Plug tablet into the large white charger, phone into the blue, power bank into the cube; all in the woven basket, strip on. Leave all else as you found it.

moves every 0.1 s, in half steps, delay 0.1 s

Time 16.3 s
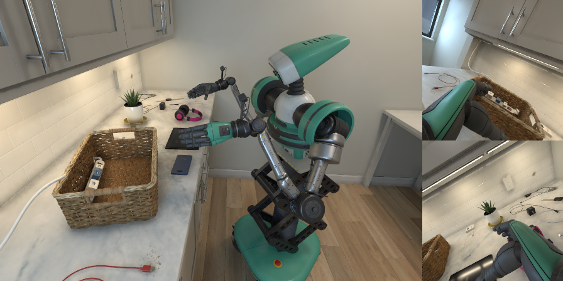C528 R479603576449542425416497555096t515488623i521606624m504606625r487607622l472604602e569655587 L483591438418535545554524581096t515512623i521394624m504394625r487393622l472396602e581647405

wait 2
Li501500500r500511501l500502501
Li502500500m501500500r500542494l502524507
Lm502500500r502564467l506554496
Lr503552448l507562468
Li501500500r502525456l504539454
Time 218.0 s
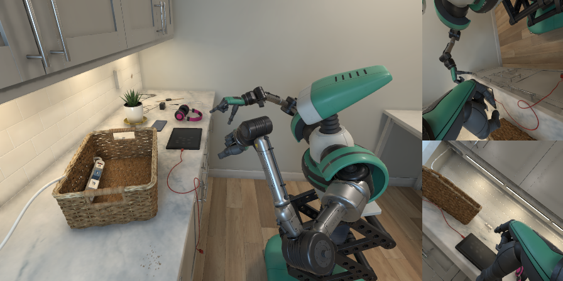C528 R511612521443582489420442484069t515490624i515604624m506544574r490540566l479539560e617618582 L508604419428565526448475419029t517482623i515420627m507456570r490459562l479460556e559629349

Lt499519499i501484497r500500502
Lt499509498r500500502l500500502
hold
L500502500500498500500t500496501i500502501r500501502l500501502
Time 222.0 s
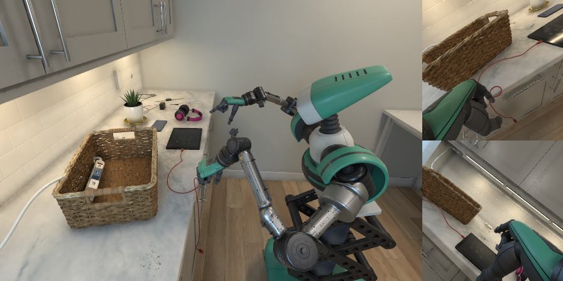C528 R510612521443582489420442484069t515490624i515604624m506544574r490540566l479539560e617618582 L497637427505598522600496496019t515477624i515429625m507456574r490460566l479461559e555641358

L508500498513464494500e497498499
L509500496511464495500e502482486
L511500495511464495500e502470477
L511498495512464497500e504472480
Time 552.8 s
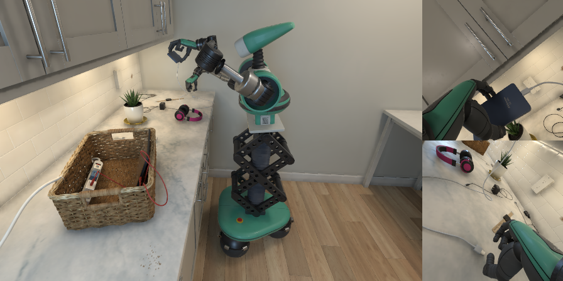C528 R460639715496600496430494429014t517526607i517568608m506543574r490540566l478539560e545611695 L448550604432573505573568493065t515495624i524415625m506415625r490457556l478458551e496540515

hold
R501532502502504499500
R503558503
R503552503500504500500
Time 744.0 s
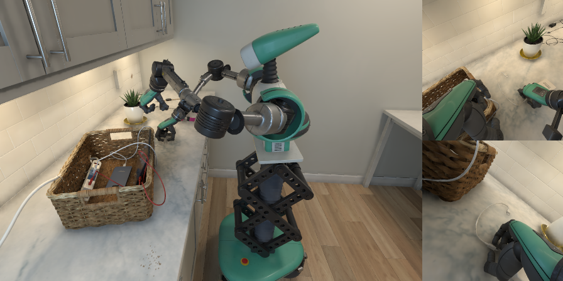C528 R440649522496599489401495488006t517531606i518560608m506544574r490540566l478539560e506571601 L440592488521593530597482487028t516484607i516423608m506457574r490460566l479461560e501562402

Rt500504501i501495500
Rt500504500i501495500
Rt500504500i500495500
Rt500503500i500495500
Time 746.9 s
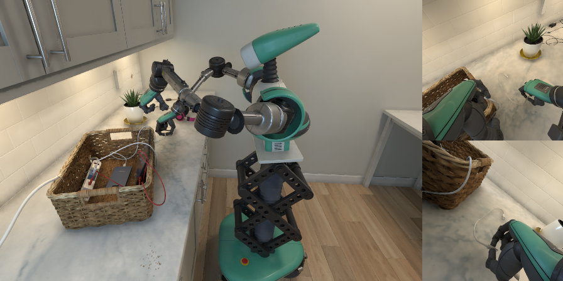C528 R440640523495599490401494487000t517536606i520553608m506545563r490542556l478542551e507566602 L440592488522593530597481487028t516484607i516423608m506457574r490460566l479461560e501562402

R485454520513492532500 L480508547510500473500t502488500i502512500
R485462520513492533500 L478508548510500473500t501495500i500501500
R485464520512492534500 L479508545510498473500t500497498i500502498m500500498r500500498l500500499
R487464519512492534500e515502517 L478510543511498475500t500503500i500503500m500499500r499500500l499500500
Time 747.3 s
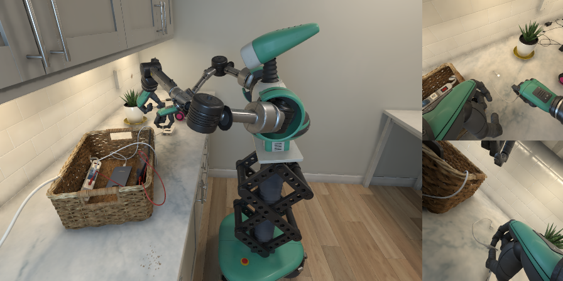C528 R436631527473596497406473480000t517536606i520553608m506545563r490542556l478542551e511565606 L436594498539584537592463486016t517475607i517430608m506457574r490460566l479461560e494563411

R487466519514494535500e514502516 L478516543511498475500t500499500i500505500l499500500
R485466520514494535500e511506515 L477522546512498474500t500498501i500504501m500500501r500500501l500500501
R483466521513492533500e515508517 L475530547512498474500t500496500l501500500
R483466521512492534500 L475540545511498475500t500496500i500501500
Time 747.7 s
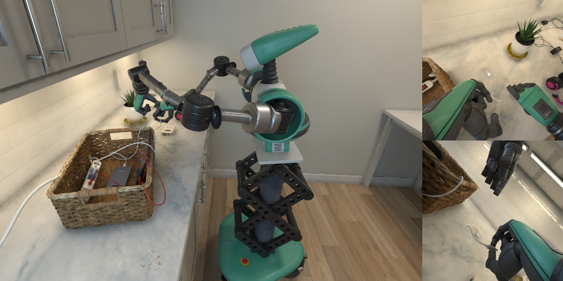C528 R432623531449586504417452472000t517536606i520553608m506545563r490542556l478542551e514566609 L432597508554572544583448483013t517474607i517435608m506456574r490460566l478461560e488567424

R486468522512492534500 L473552546510498473500t501497498i501504498m500500499r500500499l501500499
R486466522513492533500 L473556546511498475500t501500500i500501500m499500500r499500500l501500500
R485468520513492533500 L485556549509498481500t500499499i500503499m499500500r500499500l500500499
R485470520513494532500e511514510 L498550547506498484500t500500501i500498501m500500501r500500501l500500501
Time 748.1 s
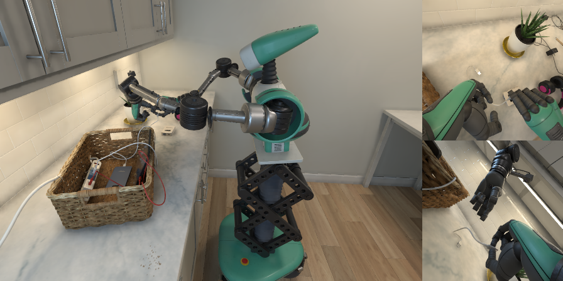C528 R428616536430571507433437462000t517536606i520553608m506545563r490542556l478542551e518569613 L427608518566557549572434479009t518471606i518437607m506457574r490460566l479461559e484575441

R491480513507496521500e507504506 L504530531e502510537
L501510511501498497500
hold
R503504497500500500500
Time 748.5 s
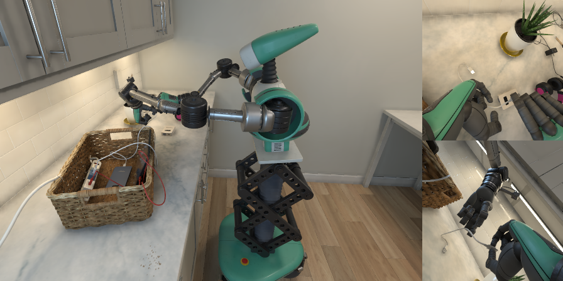C528 R426612538421561508442431457000t517536606i520553608m506545563r490542556l478542551e520570615 L427613523569552551569431478009t518471607i518435608m506457574r490460566l479461560e484578450

hold
hold
hold
hold
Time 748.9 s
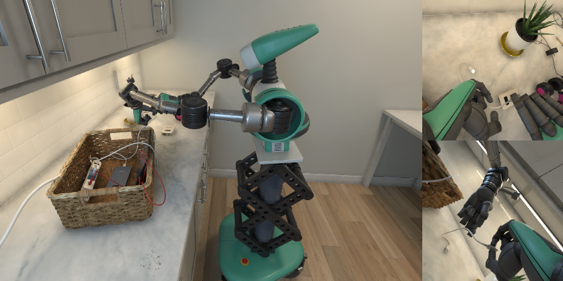C528 R425612538421561508442431457000t517536606i520553608m506545563r490542556l478542551e520571614 L427613523569552551569431478009t518471607i518435608m506457574r490460566l479461560e484578449

L502498499
L502496499
hold
hold
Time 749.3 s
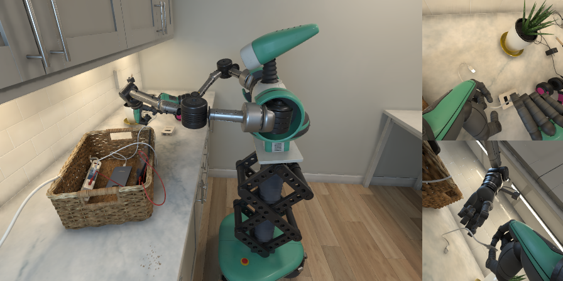C528 R426612538421561508442431457000t517536606i520553608m506545563r490542556l478542551e520571614 L427612523569552551569431478009t518471607i518435608m506457574r490460566l479461560e484578449

L500500500
hold
L500500509501502497500
L500500524502504495500
L501500535503506492500
Rt502505498r500501500 L503500530502506495500
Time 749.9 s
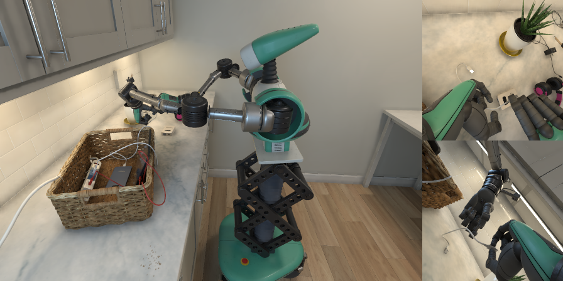C528 R426612538421561508442431457000t517536606i520553608m506545563r490542556l478542551e520571614 L427612526571550550566429476009t518471607i518435608m506457574r490460566l479461560e485577460

L505498515501504497500e518494567
hold
hold
hold
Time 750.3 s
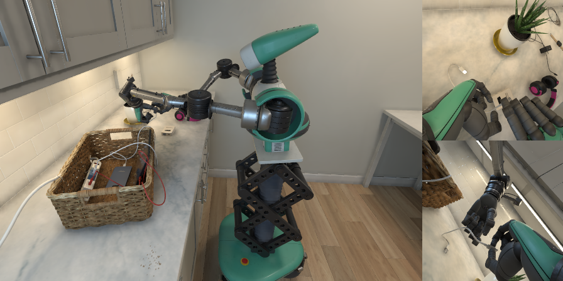C528 R426612538421561508442431457000t518536606i520553608m506545563r490543556l478542551e520571615 L428612529573548549564428474009t518471607i518435608m506457574r490460566l479461560e487577469

hold
hold
hold
L500500500
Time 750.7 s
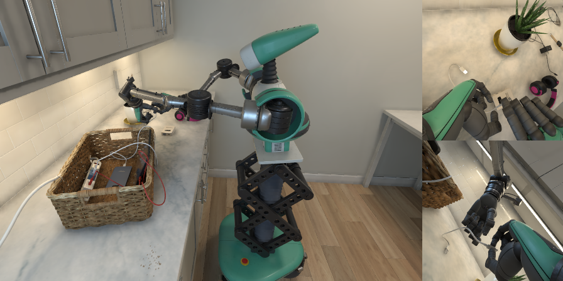C528 R426612538421561508442431457000t518536606i520553608m506545563r490543556l478542551e520571615 L427612529573548549564428474009t518471607i518435608m506457574r490460566l479461560e487577469

hold
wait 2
R504498494 L505500497e485502458
R507500486 L513500494499500498500e481506425
R510500478 L519500489501500497500
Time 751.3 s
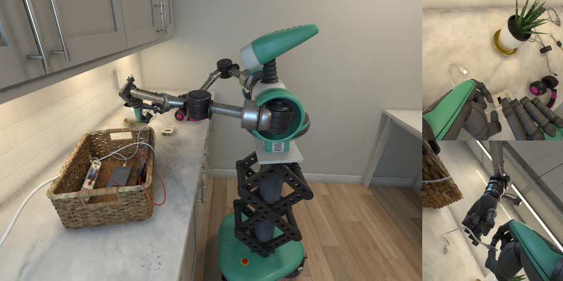C528 R426612537421561508442431457000t518536606i520553608m506545563r490543556l478542551e519570614 L428612529573548548564428474009t518471607i518435608m506457574r490460566l479461560e485577461

R510500478 L518500492
R509498482 L513498494
R508500485 L512498497499502498500
R507500490
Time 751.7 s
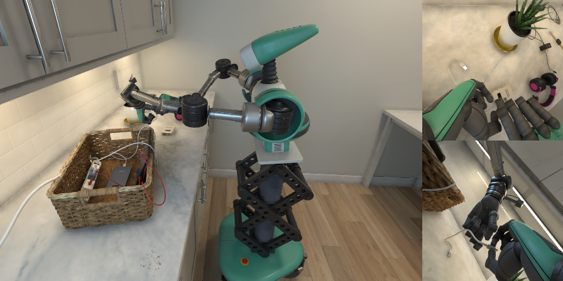C528 R428612533421561508442431457000t518536606i520553608m506545563r490543556l478542551e517571612 L431612527574547549564427474009t518471607i518435608m506457574r490460566l479461560e484578452

R503500492
R502500495
hold
hold
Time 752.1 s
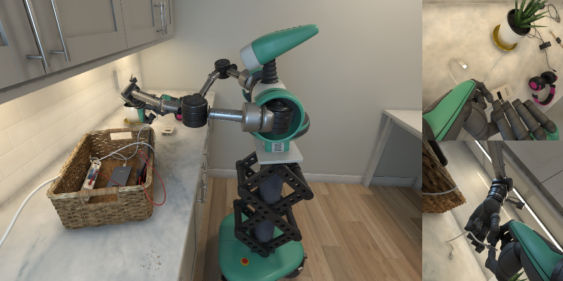C528 R428612532421561508442431457000t518536606i520553608m506545563r490543556l478542551e516571612 L432612527574547548563427474009t518471607i518435608m506457574r490460566l479461560e484578453

hold
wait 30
L501502497t500498500i500502500
L500504496t500495500i500505500
hold
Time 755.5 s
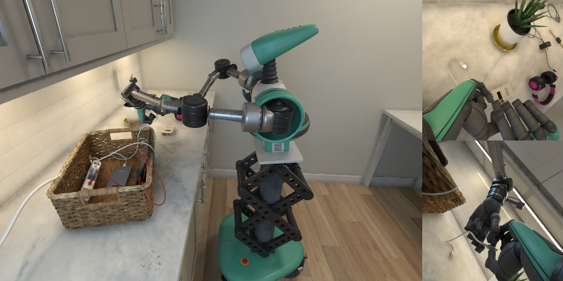C528 R428612532421561508442431457000t518536606i520553608m506545563r490543556l478542551e516571612 L432613527574547548563427474008t518470607i518436608m506457574r490460566l479461560e484578452

Li500505500
L500500500i501505500
Lt500499500i501505500
Lt500498500i501505500
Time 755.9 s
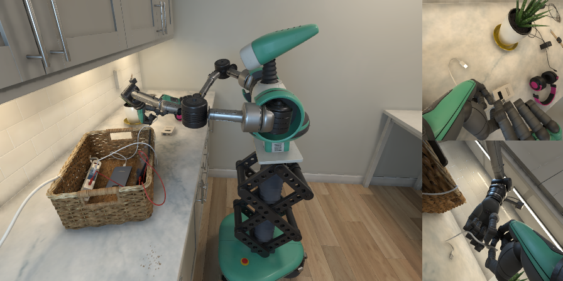C528 R428612532421561508442431457000t518536606i520553608m506545563r490543556l478542551e516571612 L432613527574547548563427474001t518465607i519442608m506457574r490460566l479461560e484578452

Lt500497500i500505500
Lt500497500i500505500
Lt500497500i501505499
Lt500496500i501505499
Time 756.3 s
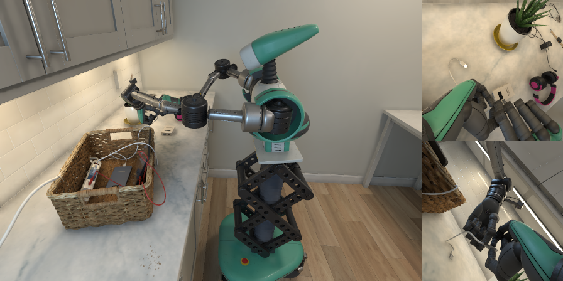C528 R428612532421561508442431457000t518536606i520553608m506545563r490543556l478542551e516571612 L432613527574547548563427474000t518463607i519447608m506457574r490460566l479461560e484578452

Lt500500499i499494499
Lt500506500i498487499
Lt500508499i498486498
Lt500506500i499493500
